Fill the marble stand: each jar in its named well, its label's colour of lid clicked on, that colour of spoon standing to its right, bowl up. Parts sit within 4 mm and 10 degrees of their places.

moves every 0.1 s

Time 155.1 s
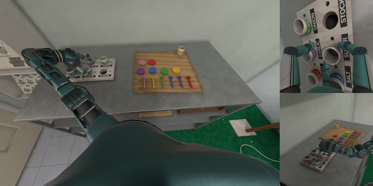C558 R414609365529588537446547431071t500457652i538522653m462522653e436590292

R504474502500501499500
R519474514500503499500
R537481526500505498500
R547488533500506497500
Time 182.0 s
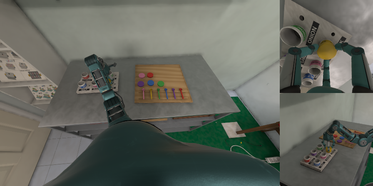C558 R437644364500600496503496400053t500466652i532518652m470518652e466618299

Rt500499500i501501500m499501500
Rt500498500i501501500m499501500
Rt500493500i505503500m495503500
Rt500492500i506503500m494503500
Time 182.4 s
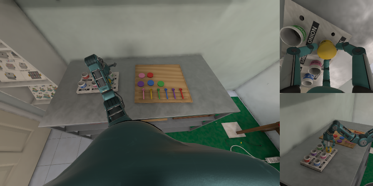C558 R437644364500600496503496400061t500461652i535520652m466519652e466618299

hold
Ri501501500
hold
Rm500500501
Ri500500501
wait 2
R504489502499502500500t500498501i501501500m498501500
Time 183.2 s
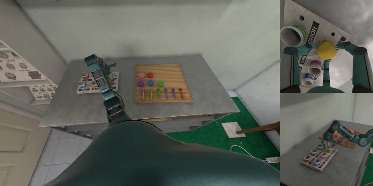C558 R437644364500600496503496400069t500457652i537522653m463521653e466618298

R510478506499504500500
R525479516499508500500t500499500
R540487524498510499500
R549496528498511499500
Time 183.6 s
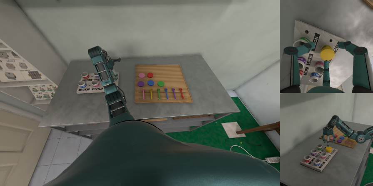C558 R448635371500600494492494400072t500456652i538522653m462522653e470612306

R551503528499511499500
R553507526500511499500
R553509523500510498500
R553509521501510498500
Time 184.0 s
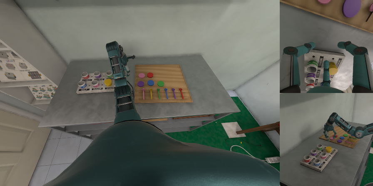C558 R471637382500600492476493403072t500456652i539522653m461522653e481608312

R554508519502510499500
R555508516503510499500
R553508514503510499500
R546508511504509500500
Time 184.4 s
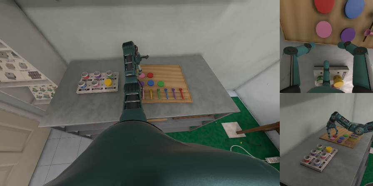C558 R495641390501600495461496408072t500456652i539522653m461522653e493606315

R537508508505507500500
R522513504503505500500
R508516502
R501512500501501499500
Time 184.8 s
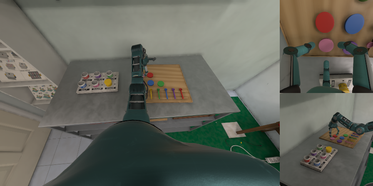C558 R506646393500600499454499411072t500456652i539522653m461522653e498608314

hold
hold
hold
hold
hold
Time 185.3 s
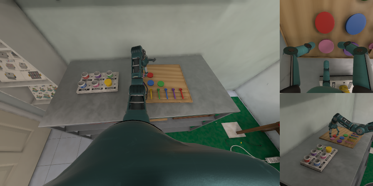C558 R506646393500600500453500412072t500456652i539522653m461522653e498609314

R499507501
R499514501
R499517500
R499516500
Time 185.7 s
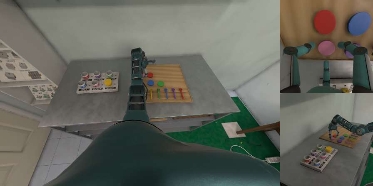C558 R505651393500600500453500412072t500456652i539522653m461522653e498610313

R500514500
R500511500t500503500i497498500m503498500
R500507500t500508500i493496500m508496500
R500504500t500512500i489494500m511494500
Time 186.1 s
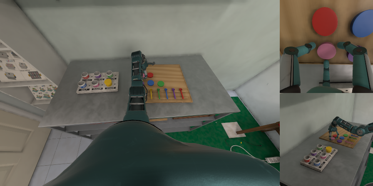C558 R505655393501600500453500412066t500459652i536521653m464521653e498611312

Rt500512500i489494500m511494500
Rt500511500i489494500m510494500
Rt500505498i492495497m508495497
Rt500512495i483490492m517490492
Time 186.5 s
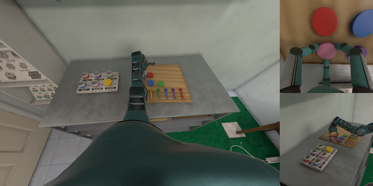C558 R505655393500600500453500412052t500466654i530517654m470517654e498611312

Rt500518492i476486487m525486487
Ri477487489m523487489
hold
hold
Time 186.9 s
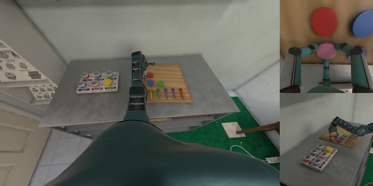C558 R505656393500600500453500412050t500466652i529517652m471517652e498611312

R496489501500499500500
R489477501500497500500
R471474503500493500500
R453480502500490499500
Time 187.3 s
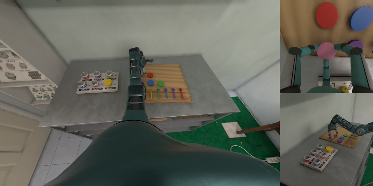C558 R499648393500600500458500409050t500466652i529517652m471517652e495609314

R444483500500489499500
R442486497499488500500
R443487493499488501500
R444487491500488501500
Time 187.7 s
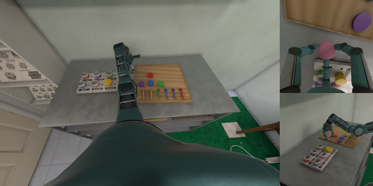C558 R474641392501600500475500403050t500466652i529517652m471517652e483605314

R444488487500488500500
R443490484500488500500
R444492481500488500500
R446493478500488500500
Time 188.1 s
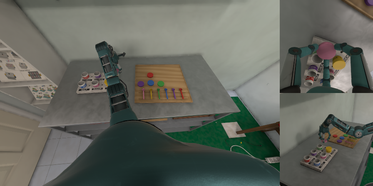C558 R449636385501600500494501400050t500466652i529517652m471517652e470604310

R447496475500488500500
R448498472499488501500
R450500470499489502500i479487491m522486490
R454501469498490503500
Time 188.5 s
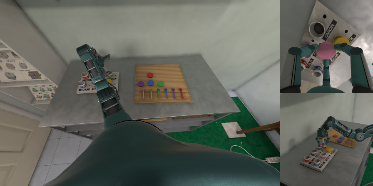C558 R426634373500600500512500401050t500466652i529517652m471517652e459605304

R462502472495492506500i479487491m522486490
R471504479492495510500i479487491m522486490
R485510489493497508500i479487491m522486490
R496514497497499504500i479487491m521486490
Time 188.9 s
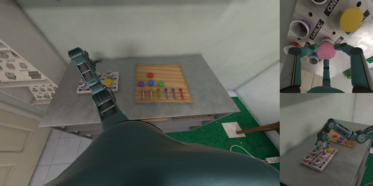C558 R413636363491599491521494402050t500466652i529517652m471517652e456606302

R500510500499500502500i479487491m521486490
R500504500i479487491m521486490
Ri479487491m521486490
Ri479486491m521486490
Ri479486491m521486490
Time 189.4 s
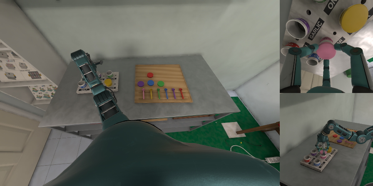C558 R413638363489599491521493402050t500466652i529517652m471517652e457608301

R501504500i479486491m521485490
R501507500i479486491m521485490
R501508500i479486491m521485490
R500506500i479486491m521485490
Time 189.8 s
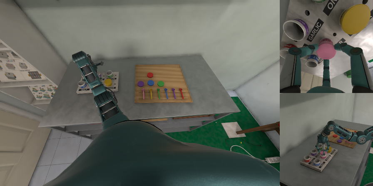C558 R413641363489599490521493402050t500466652i529517652m471517652e457609301

R498504499i479486491m521485490
R497503497i479486491m521485490
R497503497502500497500i479486491m521485490
R497503498505500494500i479486491m521485490
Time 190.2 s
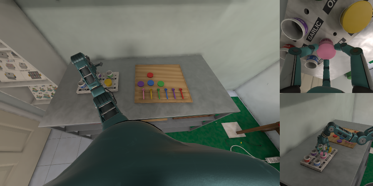C558 R412642362492599493521495402050t500466652i529517652m471517652e457609300

R498503498507499493500i479486491m521485490
R499504499507500493500i479486491m521485490
R499503500504500495500i479486491m521485490
Ri479486491m521485490
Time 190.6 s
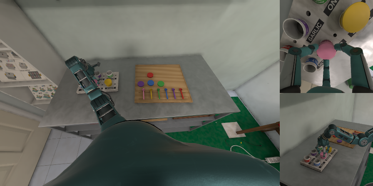C558 R412643362500600500521500402050t500466652i529517652m471517652e454611297

Ri479486491m521485490
Ri480486491m521485490
Ri480486491m521485490
R500502499t500520492i478485490m522484489
R501507500i477484489m523483489
R501512500t500521492i477484489m523483488
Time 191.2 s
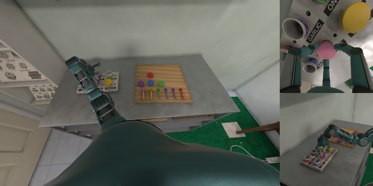C558 R412643362500600501521501402050t500467652i529517652m471517652e454611296

R501514500t500520492i477484489m523483488
R500515500i477484489m523483488
R500514500i477484489m523483488
R500512500i477484490m523483489
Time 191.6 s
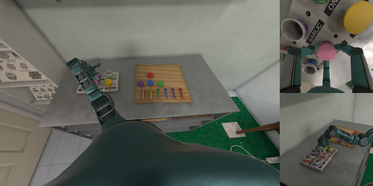C558 R411645363500600502521502402050t500467651i529517651m471517652e454612297

R500505500i477484490m523483489
R500498500i477484490m523483489
R500496500i477484490m523483489
R500496499i477484489m523483489
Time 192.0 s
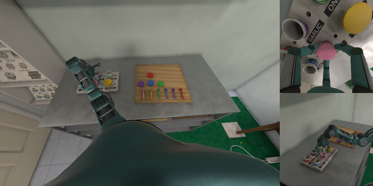C558 R412644362501600501521500402050t500467651i529517652m471517652e454611296

R500496499i477484489m523483489
R500498499i477484489m523483489
Ri477484489m523483489
Ri477484489m523483489
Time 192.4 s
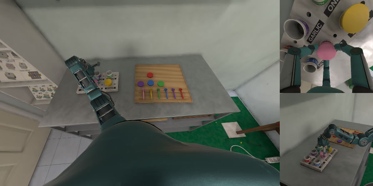C558 R412642362500600501521501402050t500467651i529517652m471517652e454610296

Ri477484489m523483489
R500504499i477484489m523483489
R500506499t500515495i482488492m517487492
R500505499t500505499i494496498m506495498
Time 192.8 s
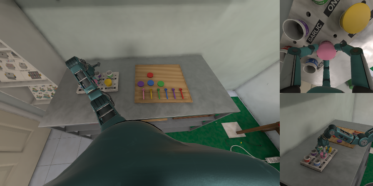C558 R412643362500600501521501402050t500466651i529517652m471517652e454611296

Rt500499500i501500500m499500500
Rt500499500
Rt500499500i501501500m499501500
Rt500498500i502501500m499501500
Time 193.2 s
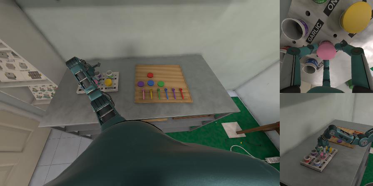C558 R412644362500600501521501402055t500464652i531518652m469518652e454611296

Rt500495500i506503500m495503500
Rt500493500i506503500m494503500
Rt500495500
hold
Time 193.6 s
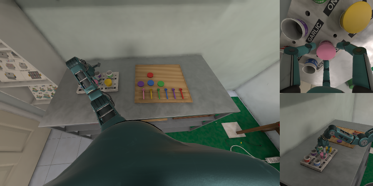C558 R412644362500600500521500402067t500458652i536521652m464521652e454611296

hold
hold
R504488503501503500500t500495501i504502500m496502500
R511476507502507500500
R527476516504511499500
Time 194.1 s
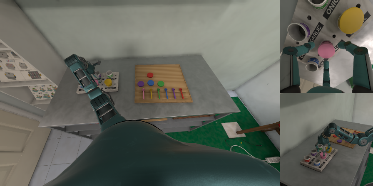C558 R414638363500600502516502401075t500454653i539523652m461523652e454609297

R544485525505514497500t500499500
R552493529506515497500
R554500528507514497500
R555505526507513496500
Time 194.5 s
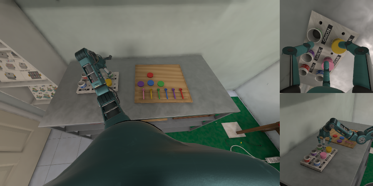C558 R435634375505599510495511401077t500453653i540523652m460523652e462611302

R556506524508513496500
R557506522509513496500
R557507520509513495500
R558508519509512495500
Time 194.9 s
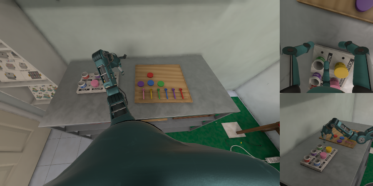C558 R461636386514597521476524406077t500453653i540523652m460523652e472616303

R558507517510511496500
R559507514511511496500
R559507512511510495500
R559506510510510496500
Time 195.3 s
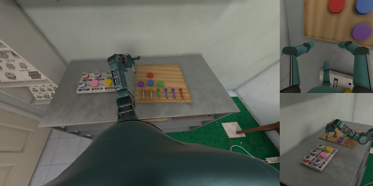C558 R487639393524591532463540416077t500453653i540523652m460523652e482622302

R560505509510510496500
R560504507511509496500
R558503505511508497500
R552503503510507497500
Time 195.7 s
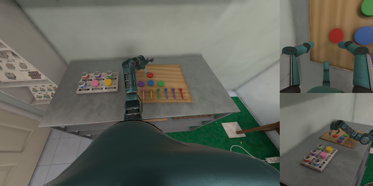C558 R514640396534584542454554429077t500453653i540523652m460523652e493627299

R542503501509506498500
R525508501507504499500
R510514500504502499500
R502511500
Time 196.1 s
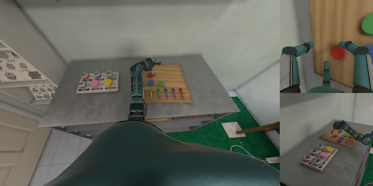C558 R527643397538579548451561438077t500453653i540523652m460523652e498630296

hold
hold
hold
hold
R499508499
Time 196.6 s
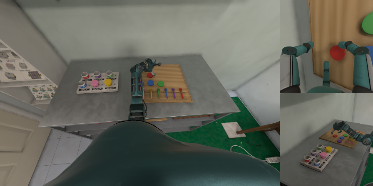C558 R527644397538579548451562438077t500453653i540523652m460523652e498630295

R499515498
R499518498
R500516500
R500513500
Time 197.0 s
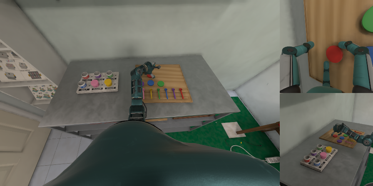C558 R527651397538579548451562438077t500453653i540523652m460523652e498632294

R500511500500499500500t500503500i498499500m502499500
R500507500t500509500i493496500m507496500
R500505500t500512500i490494500m510494500
Rt500512500i490494500m510494500
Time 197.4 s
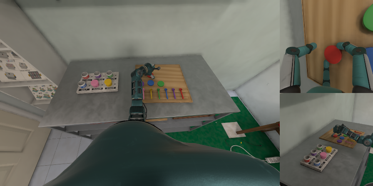C558 R526653397538579549452562438062t500463653i535520653m465520652e498632293

Rt500506500i499500500m501500500
Rt500502498i494497498m506497498
Rt500506497i486492496m514492496
Rt500512495i478487492m522488492
Rt500511496i478487492m522487492
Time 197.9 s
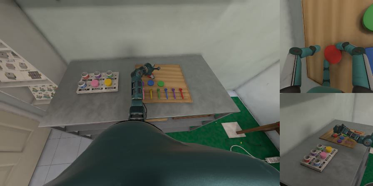C558 R526653397538579549452562438052t500475649i534519652m467519652e498632293

hold
hold
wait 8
R495491502500498499500
R487481505500495499500
